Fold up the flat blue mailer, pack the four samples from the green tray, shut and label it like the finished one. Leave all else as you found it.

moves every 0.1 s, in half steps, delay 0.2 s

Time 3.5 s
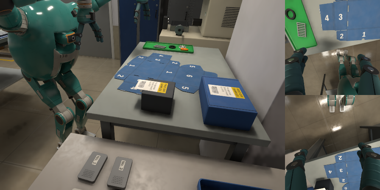C533 R441558454501600500546500589126t500425646i512574647m488574647e390512400 L501544531499600500454500411126t500575645i512426647m488426647e470499598

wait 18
R500498500 L497502497500498500500t500499500i500501500m500501500
R500488500 L485510484499482498500t500491500i500509500m500509500
R500480500 L469518468496464498500t500488500i500512500m500512500
R500484500 L455524454495450497500t500489500i500511500m500511500
L446528446495440497500t500492500i500511500m500511500
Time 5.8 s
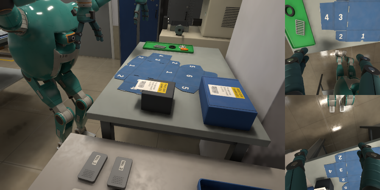C533 R441556454500600500546500589126t500425646i512574647m488574647e390511400 L497546527500600499466499406115t500567646i512435647m488435647e470499597

L443530443493436498500t500494500i500511500m500511500e500482474
L445532442493434498500t500494500i500511500m500511500e503486469
L445532444493436498500t500494500i500511500m500511500e508494462
L443532443493436498500t500493500i500511496m500511496
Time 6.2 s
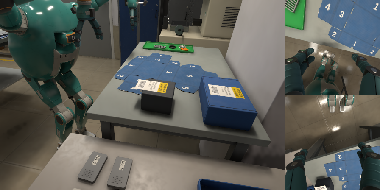C533 R441555454501600500546500589126t500425646i512574647m488574647e390511400 L485553515505600496513495401092t500558646i512448647m488448647e470496591

L445530442492434496500t500492499i500511491m500511491
L445530442492434496500t500492500i500513485m500513485
L445532444493436498500t500491496i500511488m500511488
L443532443493436498500t500491493i500511493m500511493e502492429
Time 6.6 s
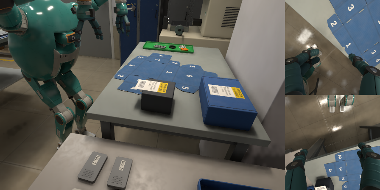C533 R441555454501600500546500589126t500425646i512574647m488574647e390511400 L473560502510599495558490419067t500549646i512464638m488464638e471493580

L445530442493436498500t500491489i500510497m500510497
L446530443493436498500t500488487i500506499m500506499
L448528445493438498500t500490491i500506500m500506500
L453526451493444498500t500492495
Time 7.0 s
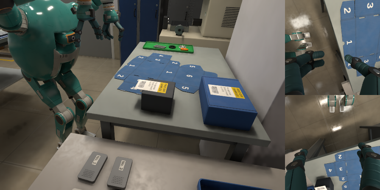C533 R441555454500600500546500589126t500425646i512574647m488574647e390511400 L461567490514599496589485456042t500535634i512476631m488476631e470490562

L464522462495456497500t500494499e491506441
L475516472496468498500t500495500e497512458
L486508486t500496500
L495502497498496501500t500495499i500502499m500502499
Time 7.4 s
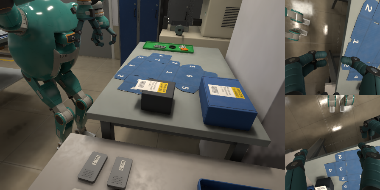C533 R441555454500600500546500589126t500425646i512574647m488574647e390511400 L452572481518598499598482489029t500526630i512479631m488479631e467490548

Lt500497500i500500499m500500499
Lt500499499i500501499m500501499
L500500500500500500500t500499500i500499500m500499500
R503502500
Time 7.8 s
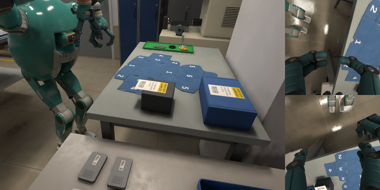C533 R441555454501600500546500589126t500425646i512574647m488574647e390511400 L452572480517598498598483491024t500522629i512480630m488480630e467490548

R508502501502500496500
R518502503502500490500
R529502505501500486500
R539502504502500483500e503496503
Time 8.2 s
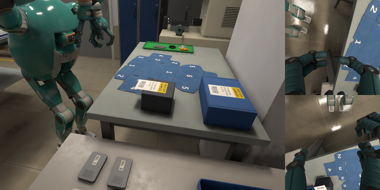C533 R443556454504600501546497589126t500425646i512574647m488574647e390511400 L452573480517598498598483491024t500521629i512480630m488480630e467490548

R551502505504500479500e503496503
R559500506504498473500e501498502
R565502504503494472500e502504499
R571504505500488469500e506506501
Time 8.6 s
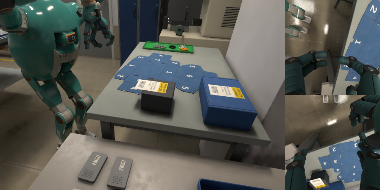C533 R454556456520598503544488589126t500425646i512574647m488574647e391511401 L452572480517598498598483491024t500521629i512480630m488480630e467490548

R575506507500482464500e504508499
R575508507497476464500e503510497
R576512505493470462500e506514498 L500500500
R576512508489464460500e505516496
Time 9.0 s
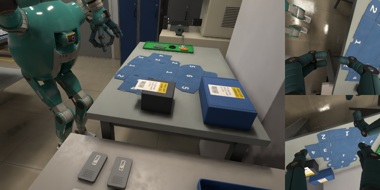C533 R471557457543590507528479594126t500425646i512574647m488574647e393513401 L452573480517598498598483491024t500521629i512480630m488480630e467490548

R573514511484458459500e505518496
R568516514479452455500e503520495
R562514519475448453500e503520495
R554510526472446453500e505520496
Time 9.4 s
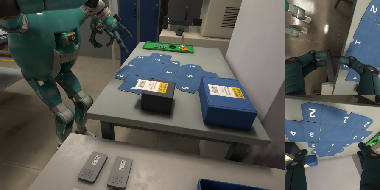C533 R488560459565574515491488599126t500425646i512574647m488574647e394516401 L452572480517598498598483491024t500521629i512480630m488480630e467490548

R548502531473448450500e505520496
R543486534474450446500e503522495
R537464537480454444500e502516496
R530446537489456445500e503514497 L500502500
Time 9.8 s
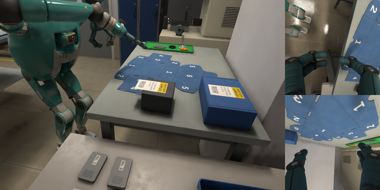C533 R500558466581550531455519587126t500425646i512574647m488574647e396521400 L452572480517598498598483491024t500521629i512480630m488480630e466490548

R520430538494458448500e503512497
R508428535497460451500e500510497
R492440535496458460500
R479454535491456466500e502504499
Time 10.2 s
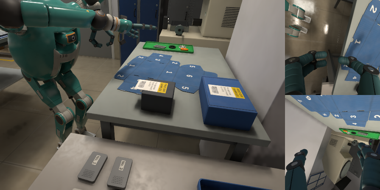C533 R504544475581520555442545568126t500425646i512574647m488574647e396522400 L452572480517598498598483491024t500521629i512480630m488480630e467490548

R468474531485454471500e502508499 Le500500500
R460498524478454479500e502506499
R456514515473456489500e502502499
R455536505466458496500e503502500
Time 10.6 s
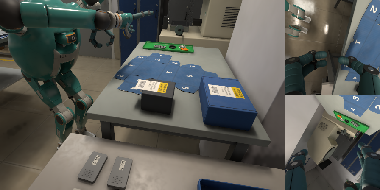C533 R497538482561513578435565540126t500425646i512574647m488574647e397523400 L452572480517598498598483491024t500521629i512480630m488480630e467490548

R458548493462462500500e505498503
R462560485456466502500e511496507
R468560477450468505500e513494510
R473562470446470503500e518488516
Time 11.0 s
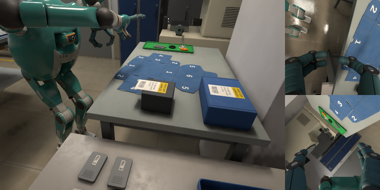C533 R487549481537537585430571500126t500425646i512574647m488574647e397523401 L452572480517598498598483491024t500521629i512480630m488480630e467490548

R480562462442472501500e517486517
R487554459439472498500e522480524
R493544457441474497500e525476528
R498534453443476497500e523476528
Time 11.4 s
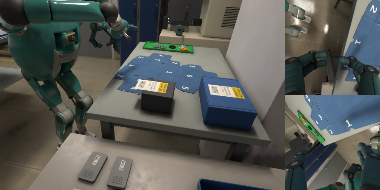C533 R482563473520571568434561455126t500425646i512574647m488574647e402520405 L452572480517598498598483491024t500521629i512480630m488480630e467490548

R501528448445478498500e524478530
R506514447446480497500e521476529
R507508448452484498500e519482526
R508500450456488500500e514482524
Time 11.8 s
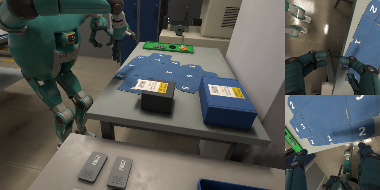C533 R482569461513593535446536424126t500425646i512574647m488574647e406515411 L452572480517598498598483491024t500521629i512480630m488480630e466490548

R508494452462490500500e512484521
R509486460466492499500e511484520
R505492465470496501500e511492517
R505488471474498500500e507488515
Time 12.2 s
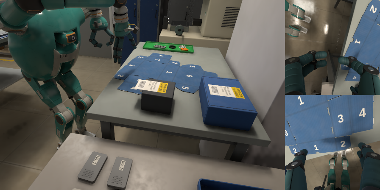C533 R484568450511599507453512413126t500425646i512574647m488574647e409512415 L452572480517598498598483491024t500521629i512480630m488480630e467490548

R504492479482498499500e505494509
R503492485487498500500
R502496490493498501500
hold
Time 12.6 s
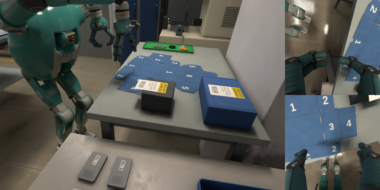C533 R485566444511599492454498411126t500425646i512574647m488574647e410510418 L452572480517598498598483491024t500521629i512480630m488480630e467490548

R500498500
hold
hold
hold
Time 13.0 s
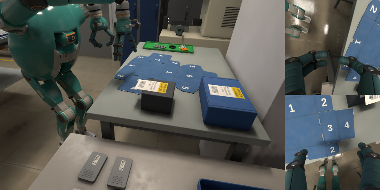C533 R485566444511599491454497411126t500425646i512574647m488574647e411510418 L452572480517598498598483491024t500521629i512480630m488480630e467490548

B507504505
B520511514
B534518523
B542523528
B542524529
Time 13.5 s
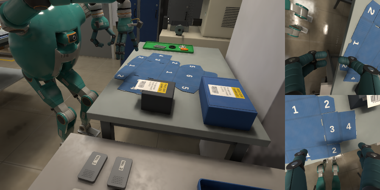C533 R493565447512599492457498410126t500425646i512574647m488574647e424510420 L458572483518598499598482494024t500521629i512480630m488480630e475490552

B536520525
B524514517
B510506507
R493498498
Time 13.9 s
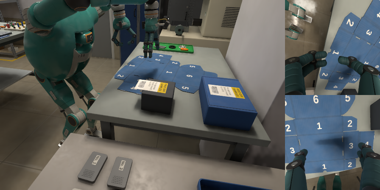C533 R520566460512599492465497407126t500425646i512574647m488574647e450510426 L483573493517599500599483502024t500521629i512480630m488480630e491490562

hold
hold
hold
hold
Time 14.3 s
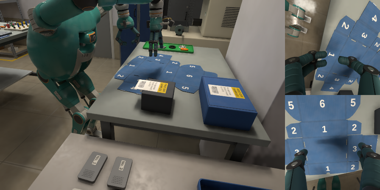C533 R521566460512599493465497406126t500425646i512574647m488574647e450510426 L483572493517598500598483503024t500521629i512480630m488480630e491490562

hold
hold
R501526504501500502500
R503556507504500505500
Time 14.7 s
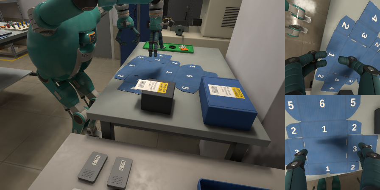C533 R521566461512599493465497406126t500425646i512574647m488574647e450510426 L484572493517598500598483503024t500521629i512480630m488480630e491490562

R503576510505500506500
R504582512505500506500
R503580510504500505500
R502572506503500503500
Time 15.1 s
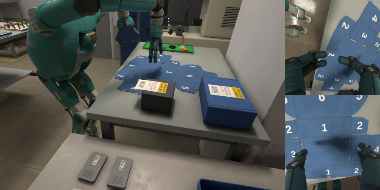C533 R522579462509600495465499406126t500425646i512574647m488574647e453518427 L484572493517598500598483503024t500521629i512480630m488480630e491490562

R500554503
R498536501
R500518500
hold
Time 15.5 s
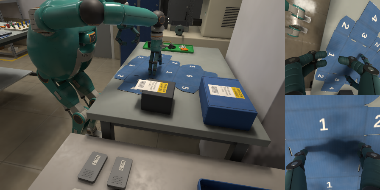C533 R522593464506600497465499406126t500425646i512574647m488574647e455525427 L484572493517598500598483503024t500521629i512480630m488480630e491490562

hold
R500506500498500501500
hold
L501502502
R500510500 L501508504
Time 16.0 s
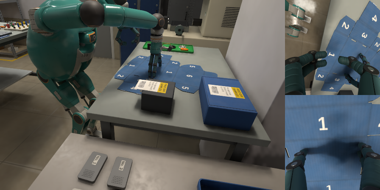C533 R522593464507600497465499406126t500425645i512574647m488574646e455525427 L484572493517598500598483503024t500521629i512480630m488480630e491490562

R501512502 L500514510
R500514510 L503518516
R501514520 L504522517
R502514532m500498501 L505524519
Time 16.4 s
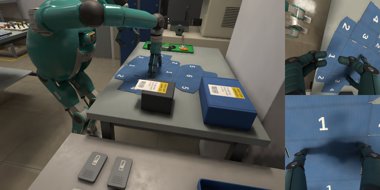C533 R522594464507600497465500406126t500425645i512574647m488576646e455525427 L484575495517598500598483503024t500521629i512480630m488480630e492491563

R503512539 L505524519
R503512536m500495502 L502522519
R501512530 L501520517
R500512523t500501501i500498501m500494503 L503518513
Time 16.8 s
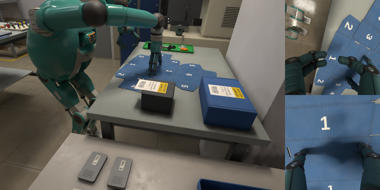C533 R523594471507600498465500406126t500424645i512575646m488577645e458525431 L484580499517598500598483503024t500521629i512480630m488480630e493492565

R499510518m500493503 L503516510
R499500511t500502501 L503512510
R499488506m500493503 L502510509
R500488503m500494502 L501506504
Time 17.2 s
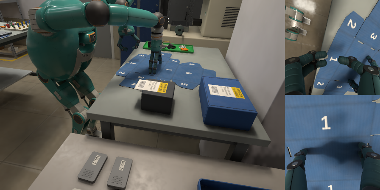C533 R523593474507600497465500406126t500424646i512574647m488575646e459525433 L485584502517598500598483503024t500521629i512480630m488480630e495494567

Ri500500499m500499500 L500502503
Rt500499500i500501500m500503499
Rt500499499
Rt500504500i500496500m500499499
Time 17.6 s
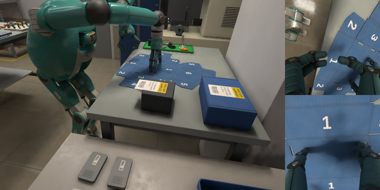C533 R523592475506600497465499406126t500426646i512573647m488571648e459524434 L485584503517598500598483503024t500521629i512480630m488480630e495494567

R499500496499500498500t500512500i500487500m500489499e496488498 L500508500
R497498490496502495500e494488492 L500516500
R497496487496502495500t500509499i500490499m500490499e493494488 L500524500
R497496487498500494500t500507499i500489499m500489499e491492486 L500530500e504508489
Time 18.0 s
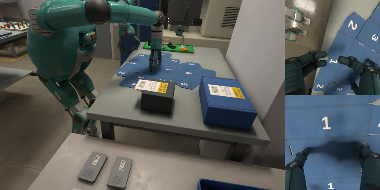C533 R523592474508600495464498407111t500435646i512563647m488563647e458523433 L485586503517598500598483503024t500521629i512480630m488480630e495495567

R497498487498500494500t500506500i500489500m500488500 L501530502
R497498490496502495500t500506500i500489500m500489500 L501528502500502500500
R498500494t500507500i500494500m500494500 L501528502
Rt500508500i500496500m500496500 L501524502
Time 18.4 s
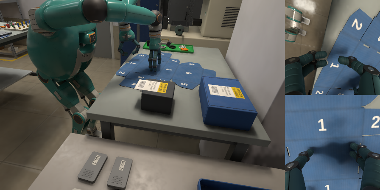C533 R522591471512599493464497407090t500443646i512550647m488550647e457521431 L485593503517598500598483502024t500521629i512480630m488480630e496498564

Rt500504500i500499500m500499500 L500520500
R500502500t500503500i500493500m500493500 L500518500
R500510500t500500499i500499500m500499500 L500514500
R500518500t500503500i500497500m500498500 L500510500
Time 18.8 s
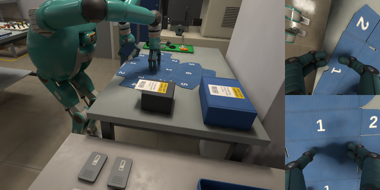C533 R522591471512599492463497407079t500450646i512546647m488546646e456521431 L485597503517598500598483502024t500521629i512480630m488480630e498500563

R500522500i500502500m500502500
R500522500
Rt500502500
Rm500501501 Li500500501
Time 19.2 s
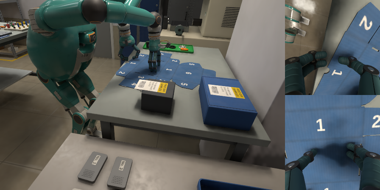C533 R523593471513599493464498407076t500452645i512545647m488546646e457522430 L485598503517598500598483502024t500521629i512480630m488480630e498501562

R499522496
Lm500500501
Rt500501501 L504502499
R499530496 L510500497i500499501
R499536496t500502501 L517500492
R499538496m500500502 L518500491
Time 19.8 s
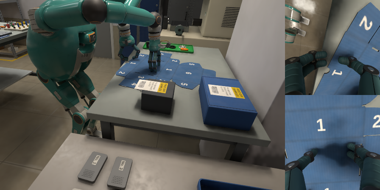C533 R523593471513599493464498407076t500453645i512546647m488546646e457523431 L485598503517598500598483502024t500521629i512480631m488480631e498501562

L518500493494500499500
R498538494 L513500497482500499500
Rm500499502 L510498497472500500500i500500499m500502499
Rt500500501 L509496495468506498500m500504498e505500557
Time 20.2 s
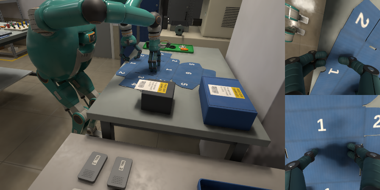C533 R523593471513599493464498407076t500454645i512546647m488547646e457523431 L488598502517598494598483503026t500521629i512479631m488476632e499502566

L508494494466514496500m500505498
Rm500498502 L508494491476532496500m500507497
L510498487487552497500
L504498486495558497500m500502499e500504526
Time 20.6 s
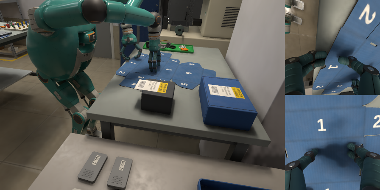C533 R523593471513599493464498407076t500454645i512546647m488547646e457522431 L488597501517594471598481494025t500521629i512479630m488479631e500503578

L501496489497556493500m500499500e498498517
Rt500499501m500498502 L498494491493548485500i500502500m500498501e498500517
Rm500498502 L499492496490538478500i500504500e498500520
L500488497491522463500i500505499
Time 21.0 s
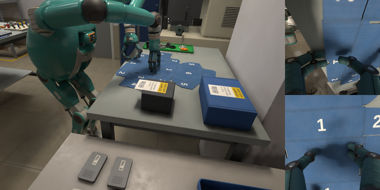C533 R523593471513599493464498407076t500453645i512546647m488547646e457522431 L487596499508592462586474456026t500521629i512476631m488480630e501504583

Rm500498502 L502486496493504449500i500506498
L506482495497488446500i500508497
Rm500498502 L512476493498474447500i500509497e495486401
L522468490499462457500i500511496e482478391
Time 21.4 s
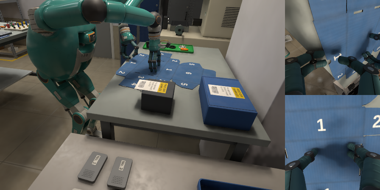C533 R523593471513599493463498407076t500453646i512546647m488546647e457523431 L487593499535583458569446452027t500521629i512474633m488480630e501504577

Rm500498502 L531462488498456468500i500512496
L541464490498464481500i500505498
L549464491498476491500i500498501
L559472491501488504500i500496501
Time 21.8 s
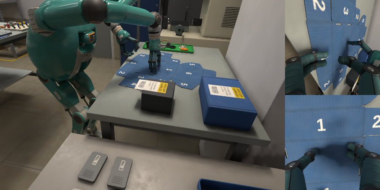C533 R523593471513599493463498407076t500452646i512546647m488546647e457522431 L493585497565571471565429471022t500521629i512484629m488479630e497500559

L562484491504496515500i500497501e502490550
L561496492505500516500e504494546
L555504494505502516500
L547514498508500519500
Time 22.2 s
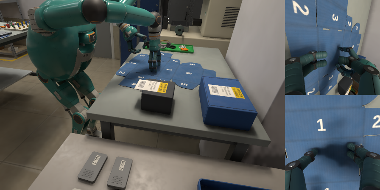C533 R523593471513599493463498407076t500453646i512546647m488546647e457523431 L505581496561576477571435473024t500521629i512480630m488479630e497498568

L540522499509500521500
L534522498508500519500
L528520500505500516500
Rt500501500 L517514499503500510500
